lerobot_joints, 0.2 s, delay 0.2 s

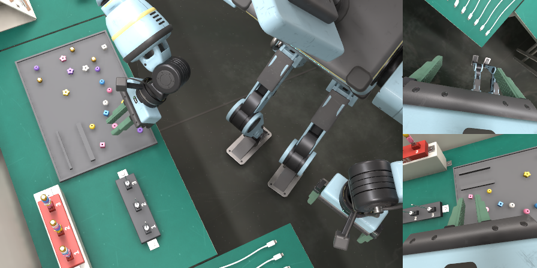R joints 143 41 -124 129 -133 85 -60, 529 -247 892, 65 -31 -69, -43 -90 1, 22. L joints 7 132 40 114 128 -82 45, 426 284 1056, 0 0 -100, 0 -100 0, 110. Torso joints 351. Base. Camera 833 216 2099, -32 -22 -92, -64 76 4
{"right_j1.pos": 142.9, "right_j2.pos": 41.5, "right_j3.pos": -124.3, "right_j4.pos": 129.0, "right_j5.pos": -132.5, "right_j6.pos": 84.8, "right_j7.pos": -60.5, "right_grip.pos": 20, "left_j1.pos": 6.7, "left_j2.pos": 132.4, "left_j3.pos": 40.1, "left_j4.pos": 114.4, "left_j5.pos": 128.0, "left_j6.pos": -81.5, "left_j7.pos": 45.1, "left_grip.pos": 100, "t1.pos": 351.2, "forward.pos": 0.0, "left.pos": 0.0, "turn_left.pos": 0.0}

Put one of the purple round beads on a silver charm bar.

{"right_j1.pos": 144.8, "right_j2.pos": 59.0, "right_j3.pos": -120.9, "right_j4.pos": 129.3, "right_j5.pos": -116.6, "right_j6.pos": 77.6, "right_j7.pos": -81.0, "right_grip.pos": 20, "left_j1.pos": 6.5, "left_j2.pos": 132.4, "left_j3.pos": 40.0, "left_j4.pos": 114.5, "left_j5.pos": 127.8, "left_j6.pos": -81.4, "left_j7.pos": 45.2, "left_grip.pos": 100, "t1.pos": 352.6, "forward.pos": 0.0, "left.pos": -0.1, "turn_left.pos": 0.0}
